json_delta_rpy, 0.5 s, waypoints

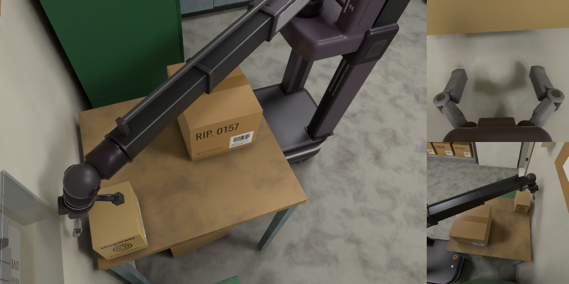R 975 555 175, 40 0 -92, 0 100 0, 70. Camera 737 892 935, -19 -50 -85, -95 32 2

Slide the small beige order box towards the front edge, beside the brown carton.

{"arm": {"position": {"x": 0.0, "y": -0.2, "z": -27.8}}}
